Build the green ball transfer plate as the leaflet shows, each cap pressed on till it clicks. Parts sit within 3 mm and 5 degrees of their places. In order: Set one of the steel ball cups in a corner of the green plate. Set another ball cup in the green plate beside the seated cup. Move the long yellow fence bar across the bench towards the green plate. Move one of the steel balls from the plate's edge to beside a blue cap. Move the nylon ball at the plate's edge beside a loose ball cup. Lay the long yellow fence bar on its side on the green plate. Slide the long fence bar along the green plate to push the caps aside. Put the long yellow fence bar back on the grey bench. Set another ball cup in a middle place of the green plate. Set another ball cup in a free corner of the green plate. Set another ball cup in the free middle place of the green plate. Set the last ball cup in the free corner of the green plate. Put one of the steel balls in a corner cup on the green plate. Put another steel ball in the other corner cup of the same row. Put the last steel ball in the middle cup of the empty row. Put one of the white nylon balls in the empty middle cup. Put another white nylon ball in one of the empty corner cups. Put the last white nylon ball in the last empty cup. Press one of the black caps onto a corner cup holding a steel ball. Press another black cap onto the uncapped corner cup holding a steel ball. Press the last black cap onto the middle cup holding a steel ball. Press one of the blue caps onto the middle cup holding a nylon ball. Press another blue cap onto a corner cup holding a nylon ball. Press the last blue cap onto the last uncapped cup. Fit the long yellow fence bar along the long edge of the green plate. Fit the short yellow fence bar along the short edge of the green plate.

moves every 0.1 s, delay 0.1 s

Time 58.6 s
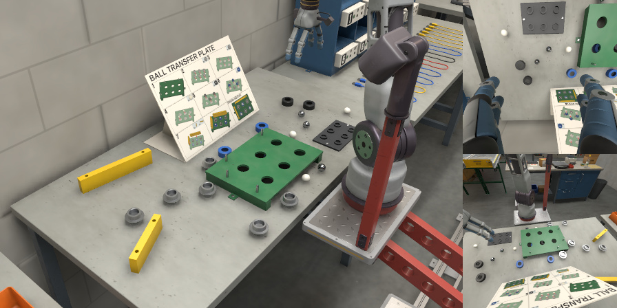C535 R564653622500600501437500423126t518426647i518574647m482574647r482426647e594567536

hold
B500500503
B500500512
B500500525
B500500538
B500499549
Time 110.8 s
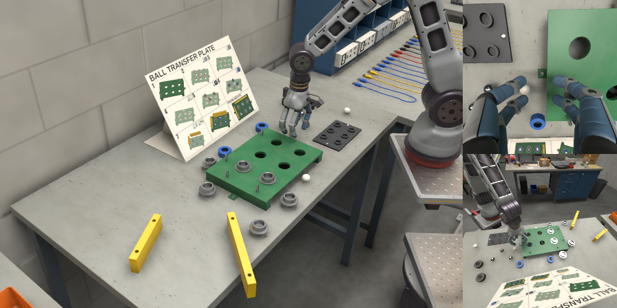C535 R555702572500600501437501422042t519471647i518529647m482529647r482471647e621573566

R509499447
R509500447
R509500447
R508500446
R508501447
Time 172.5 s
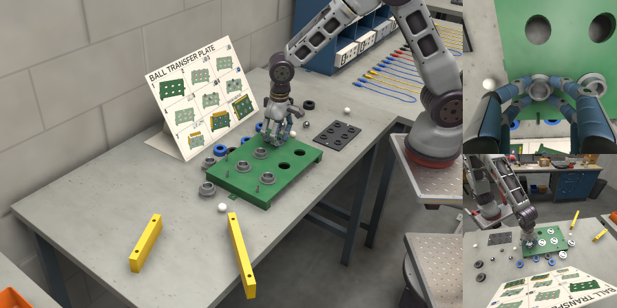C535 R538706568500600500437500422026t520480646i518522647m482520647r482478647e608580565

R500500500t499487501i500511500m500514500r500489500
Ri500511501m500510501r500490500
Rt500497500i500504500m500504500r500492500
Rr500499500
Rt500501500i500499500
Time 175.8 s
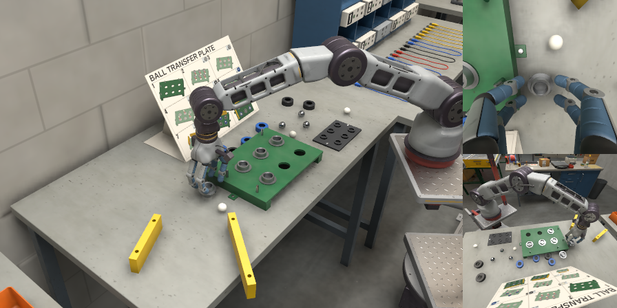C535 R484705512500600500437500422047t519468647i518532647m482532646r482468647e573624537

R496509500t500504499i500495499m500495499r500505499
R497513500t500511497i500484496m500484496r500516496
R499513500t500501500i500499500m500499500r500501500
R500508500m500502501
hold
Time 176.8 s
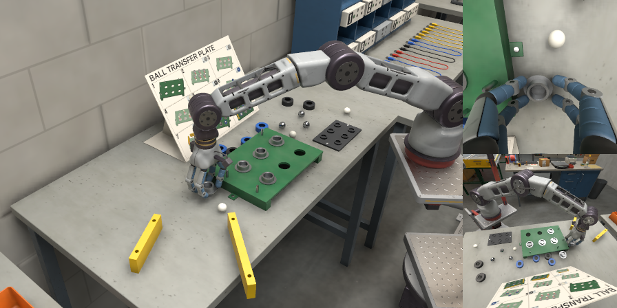C535 R483710512500600500437500422041t519472646i518528646m482528646r482472647e572628537

R500490500500500500500t500497500i500503500m500503500r500493500
R500480500r500493500
R501483501r500497500
R501495501r500501500
Rr500503500
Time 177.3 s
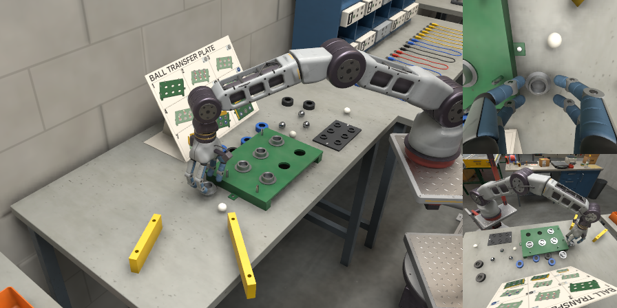C535 R484705512500600500437500422046t519469646i518531646m482531646r482466647e573625537

R500501500
hold
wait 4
R500505501t500503500i500497500m500498500r500503499
R500510501500499500500t500506499i500492499m500492499r500509498
R500514501t500501500i500499500m500499500r500502500
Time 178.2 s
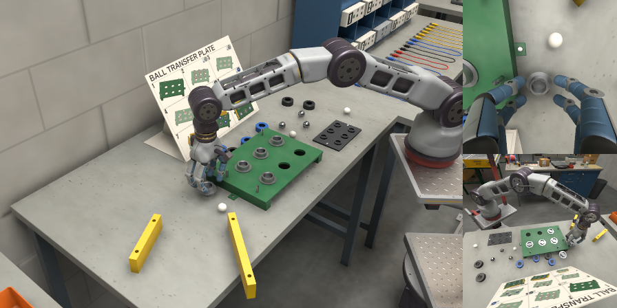C535 R484706513500600500437500422044t519470646i518530646m482530646r482470647e573626537

R500513500t500503499i500496499m500496499r500504499
R500508500t500499501i500502501m500502501r500498501
R500503500
Rr500497501
Ri500501500r500497501
Rt500502500i500498500m500498500r500500501
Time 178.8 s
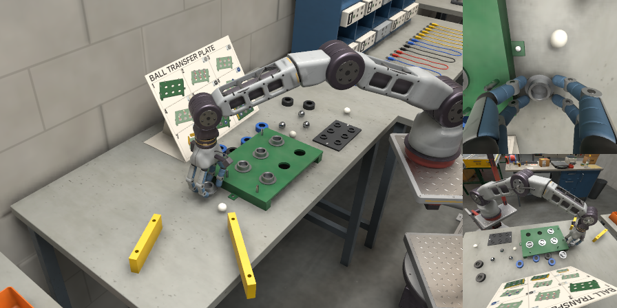C535 R484710513500600501438500422041t519472647i518528647m482529647r482473646e572627537

Rt500506500i500494500m500494500r500504501
Ri500491500m500491500r500507501
Rt500506500i500494500m500495500r500505500
Rt500501500i500499500m500495500r500505500
Rt500506498i500492497m500493497r500508497
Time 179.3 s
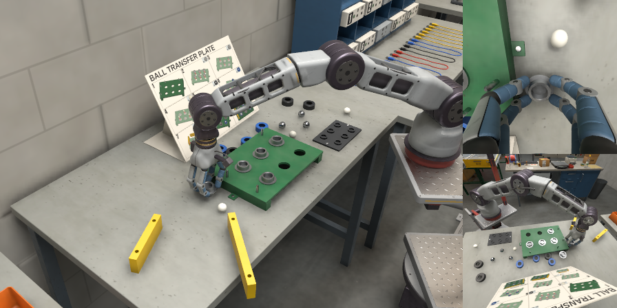C535 R484710513500600500438500422031t519477647i518523647m482523647r482477647e572627537

R500500500t500507498i500490497m500491497r500510497
R500490500t500508498i500489497m500491497
R501478500i500489497m500490498r500511497
R503461501t500506498i500488496m500489497r500512496
R509454504t500507497i500486495m500488496r500514495
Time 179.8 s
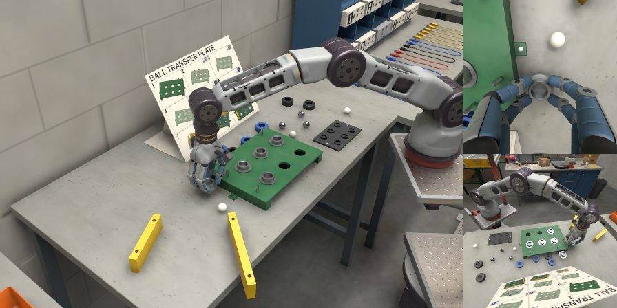C535 R484702513500600500438500422026t519480646i518522647m482521647r482478647e574624537

R525462511t500508497i500485495m500486495r500515495
R541479517t500509496i500484494r500517494
R551492520t500510497i500482494m500484494r500518494
R552497521t499511496i500481493m500482493r500519493
R553499522500501499500t499512496i500480492m500481493r500520492
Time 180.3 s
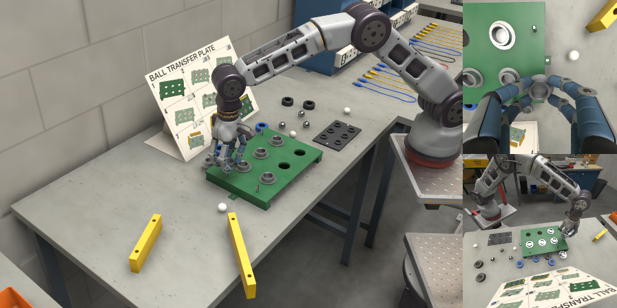C535 R504692521499600500438500422026t519480646i518522647m482521647r482478647e590598543

R553500522t499513495i500479491m500480492r500522491
R553502522t499514495i500477491m500479492r500523491
R552503521t499515494i500476490m500477491r500524490
R551506521t499516494i500475489m500476490r500525489
R548509519i500474488m500475489r500527488
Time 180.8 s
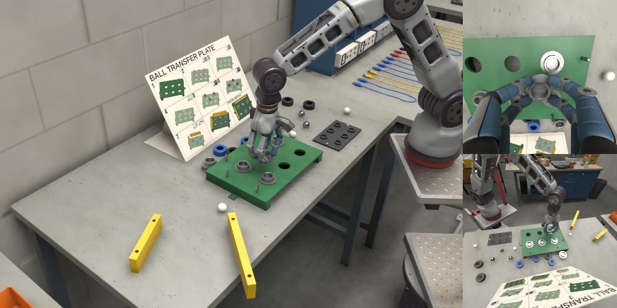C535 R531694532500600500437500422026t519480646i518522647m482521647r482478647e608581550

R537513515t499518493i500472488m500474489r500528488
R524515510i500471487m500472488r500529487
R511511505t499519492i500470486m500471487r500530486
Rt499520491i500469485m500470486r500531485
R500500500t499521491i500468484m500469485r500533484
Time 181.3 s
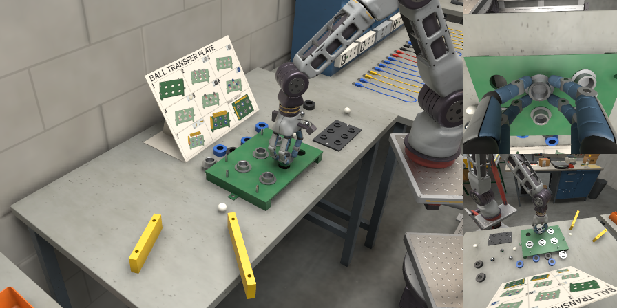C535 R542700536500600500437500422025t519480646i518522647m482521647r482479647e613578552

Rt499522490i500467483m500468484
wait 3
R499501499
R499502499
R500505499
R500507499
R500511500
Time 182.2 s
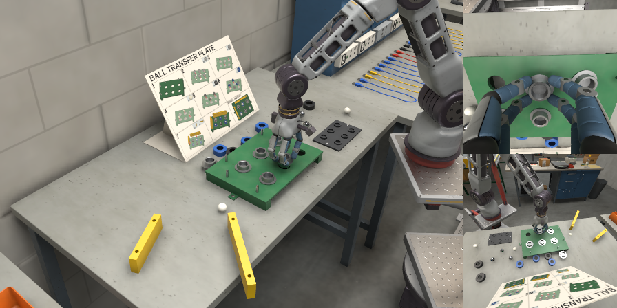C535 R542702536500600500437500422025t519480646i518522647m482521646r482479647e612579551

R500512500
R500510500
R500507500
hold
hold
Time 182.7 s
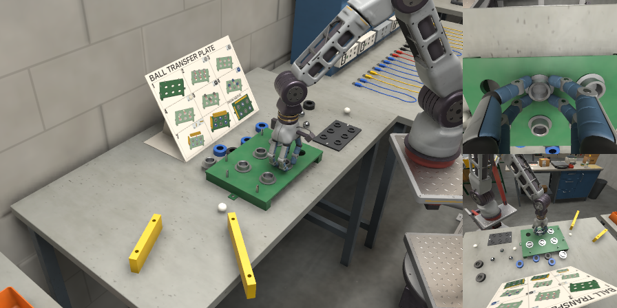C535 R541706536500600500437500422026t519480646i518522647m482521646r482478647e609580551

Rt499521491i500467485m500468485
Rt499514494i500476490m500477490r500524489
Rt499500499i500495497m500496497r500505497
Rt499490501i500508500m500509500r500492500
Rt499488501i500511500m500512500r500490500
Rt500487501i500512501m500513501r500488500
Rt500494500i500507500m500507500r500489500
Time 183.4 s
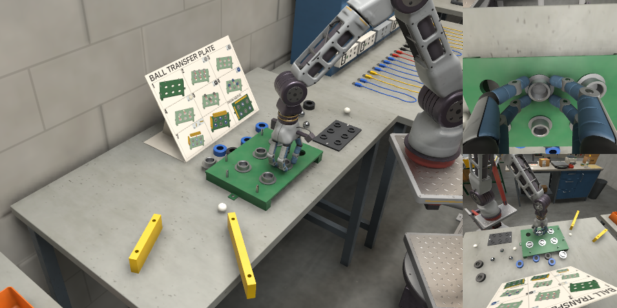C535 R542706536500600500437500422044t518469647i518529646m482529646r482472646e609580551

Rt500499500i500504500m500504501r500492500
Rr500495500
R500500500m500502501
R500498500i500500501r500502500
R500489500i500499500r500504500
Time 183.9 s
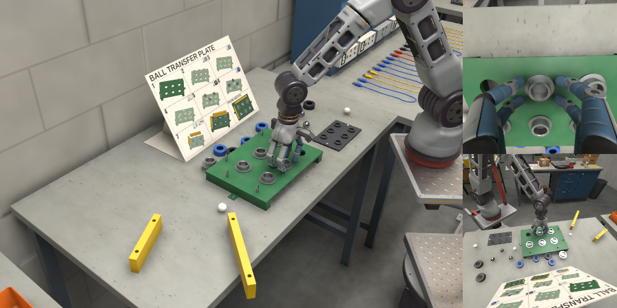C535 R542706536500600500437500422049t518468647i518533646m482532647r482464646e610580551

R497479500m500501500
R483476502m500499500r500503500
R467481504i500499500
R453490506m500498500
R447496507
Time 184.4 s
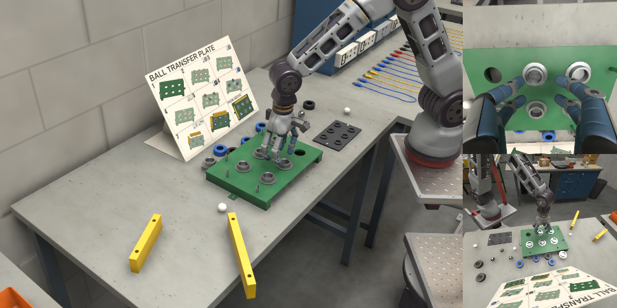C535 R533697537500600500437500422048t518468647i518532646m482533647r482468646e607582552

R443501508
R443502507
R443503507500500501500
R444505508
R446509507
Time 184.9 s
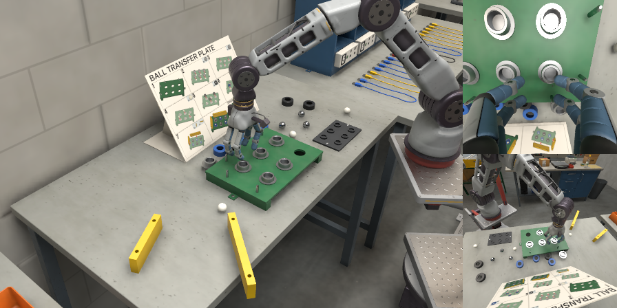C535 R504697541501600500437500422047t518468647i518531646m482532647r482468646e587599553

R450514507
R462518505
R476519503
R489512501
hold
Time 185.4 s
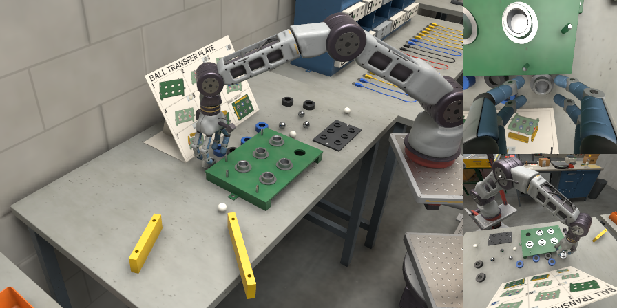C535 R485705544501600500437500422047t518468647i518531646m482532647r482468646e574617553

R500500500
hold
hold
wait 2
R500504499t500503500i500497500m500497500r500503500
R500509499t500504499i500495499m500494498r500505499
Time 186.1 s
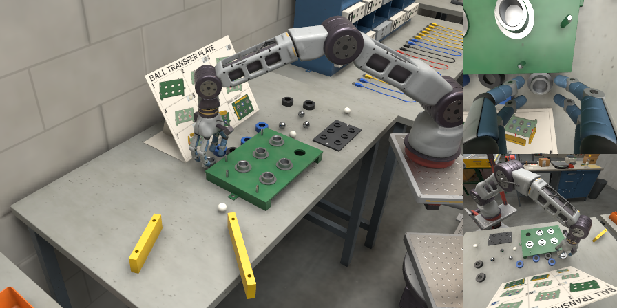C535 R484705544500600500437500422047t518468647i518531646m482532647r482468646e574617553

R500514499t500511498i500484497m500483496r500516497
R500513500t500501500i500499500m500499500r500501500
R500508500r500498501
hold
Rm500507502
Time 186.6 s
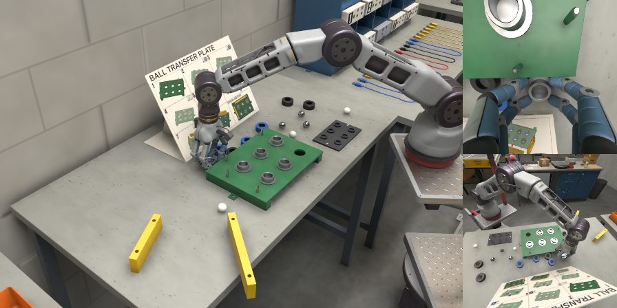C535 R484710543500600500437500422038t518472646i518526646m482524645r482474646e573618553

Rm500506501
hold
Rt500501500i500499500m500498500r500501500
Rt500505500i500495500m500493500r500505500
Rt500508500i500492500m500489500r500508500
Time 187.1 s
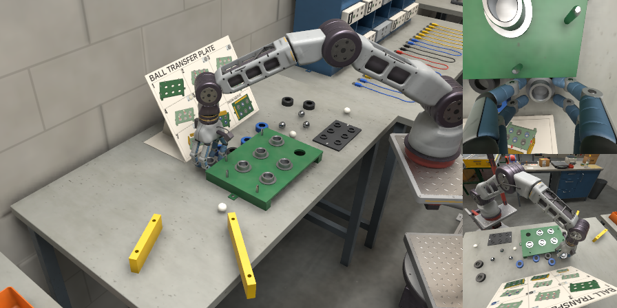C535 R484710543500600500437500422040t518472646i518528646m482529647r482472646e573618553

Rt500505500i500496500m500495500r500504500
Rt500504498i500493498m500492497r500508498
R500501500i500494498
R500499500t500506498i500491497m500490497r500510497
R500489500t500506499i500490497m500490497r500511497
R500476500t500506499i500488497m500488497r500512497
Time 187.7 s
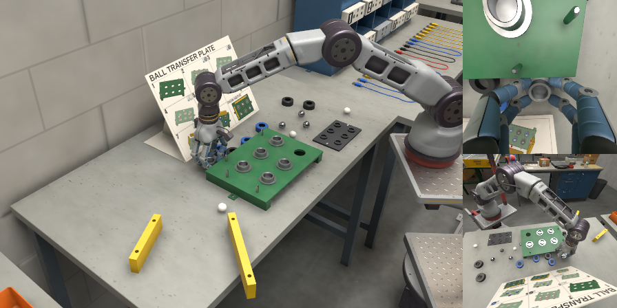C535 R484710543500600500437500422026t518480645i518522646m482522646r482477646e574618553

R503460501t500507498i500487496m500487496r500514496
R509452502t500508498i500486496m500486496r500515495
R524458504t500509497i500485495m500485495r500517494
R539472505t500510497i500484495m500484495r500518494
R550487507t500511496i500482494m500482494r500520493
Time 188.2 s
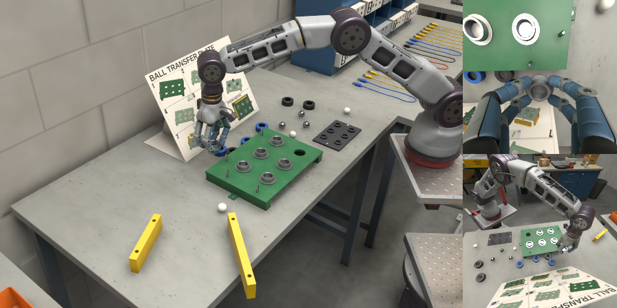C535 R491691544500600500437500422025t519480646i518521646m482521646r482477647e584603554

R555494508t500512496i500481493m500481493r500521492
R557499509t500513495i500480492m500480492r500522491
R558499509i500478491m500479491r500524491
R557500508t500514494i500477490m500477490r500525490
R557501508t499515494i500476490m500476490r500526489
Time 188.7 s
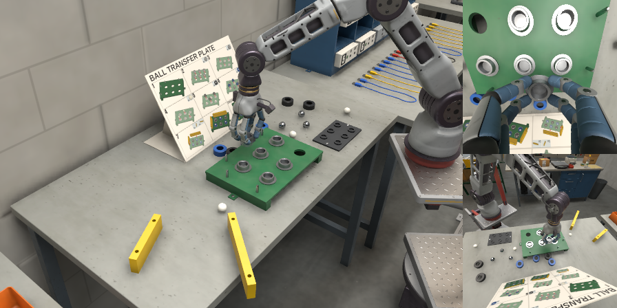C535 R519690548499600500437500422025t519480646i518521646m482521646r482477647e605582557

R557503508t499516494i500475489m500475489r500527489
R557505509t499517493i500473488m500474488r500528488
R554510508t499518493m500472488r500530487
R550515507t499519492i500471487m500471487r500531486
R537519505i500470486m500470486r500532486
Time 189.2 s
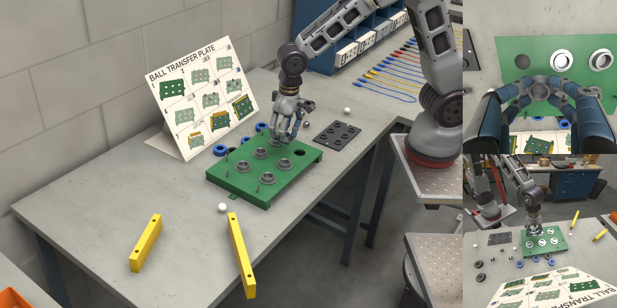C535 R548693552499600500437500422025t519480646i518521646m482521646r482477647e623572559

R523519504t499520491i500469485m500469485r500533484
R509513502
R503504500
R500500499
hold
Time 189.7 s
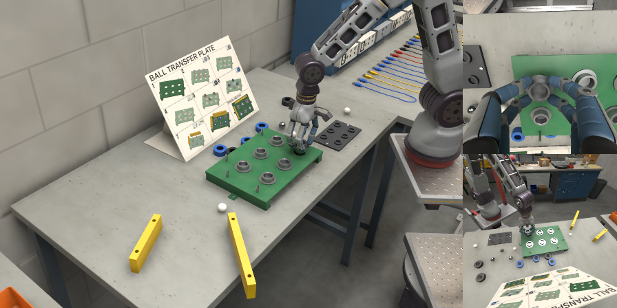C535 R556700553500600500437500422025t519480646i518521646m482521646r482477647e624572559

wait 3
R499500500
R499502499
R499505499
R500507499
R500510500
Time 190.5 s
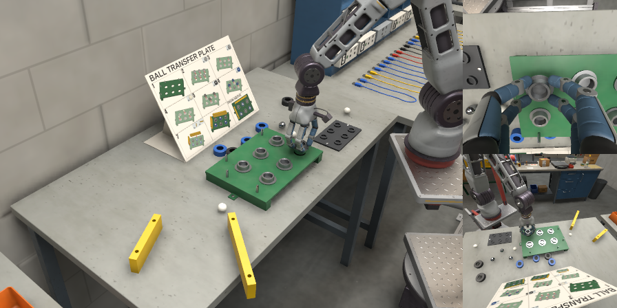C535 R556701553500600500437500422025t519480646i518521646m482521646r482477647e622573559

R500511500
R500510500
R501507500
hold
hold
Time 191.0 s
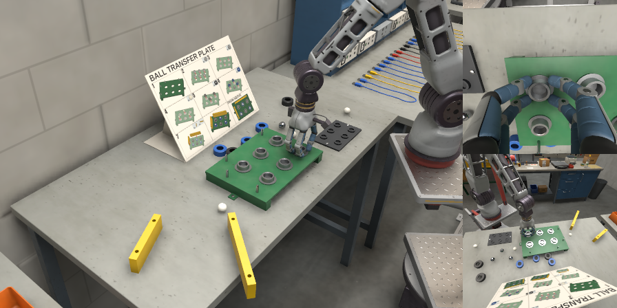C535 R556706553500600500437500422025t519481646i518521646m482521646r482477647e619574559

hold
Rt499518493i500471487m500472487r500530487
Rt499507497i500485494m500485494r500517494
Rt499495500i500501499m500502499r500500499
Rt499491501i500508500m500508500r500494500
Rt499489501i500509500m500509500r500493500
Rt500493501r500492500
Rt500498500i500503500r500497500
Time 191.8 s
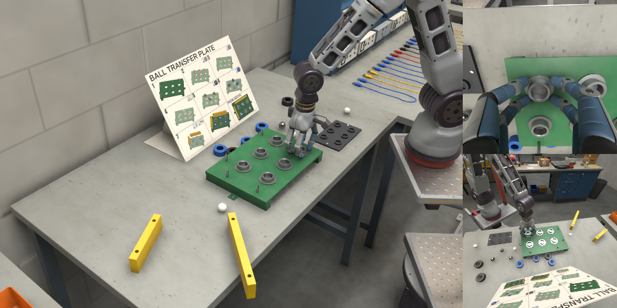C535 R556706553500600500437500422040t518471646i518527646m482527646r482473646e619574559

Rm500501500
hold
R500499500
R500493500
R500483500
R498477509500502500500
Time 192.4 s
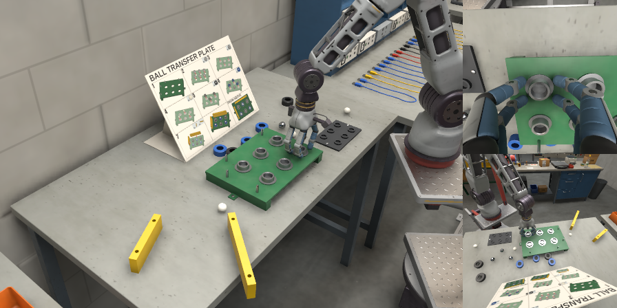C535 R556703553500600500437500422042t518471646i518529646m482529646r482471646e621573559

R495478524500504500500
R491485539500506500500
R489492549500506500500
R488498554500506500500
R488501555500505500500
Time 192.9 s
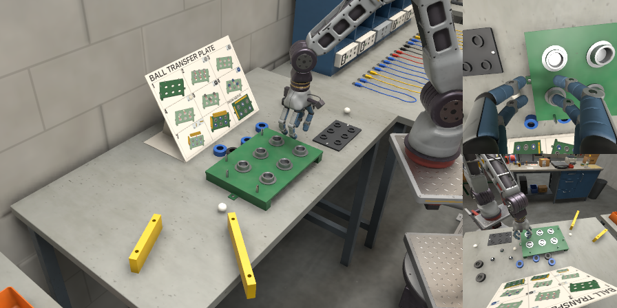C535 R552696573500600499430499428042t518471646i518529646m482529646r482471646e623572567

R488503555501505500500
R488505555501505500500
R488509553501506500500
R489516550501507500500
R492521540501508500500
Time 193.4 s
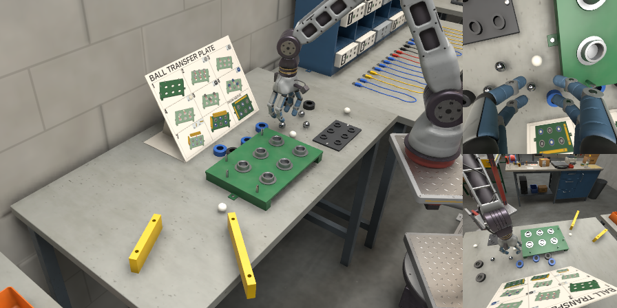C535 R546700600500600500423500436042t518471646i518529646m482529646r482471646e615577579

R495524526500507500500
R497519513500505500500
hold
hold
hold
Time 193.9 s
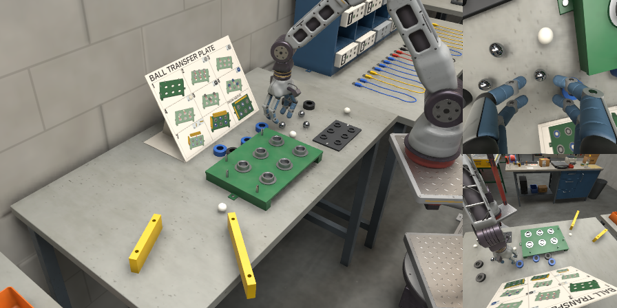C535 R544707608500600500419500442042t518471646i518529646m482529646r482471646e610581584

hold
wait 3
R500506500t500503500i500497500m500497500r500503500
R500512499t500504500i500496500m500496500r500504500
R500516499t500504500i500496500m500496500r500504500
R501515499t501500500i500499500m500499500r500501500
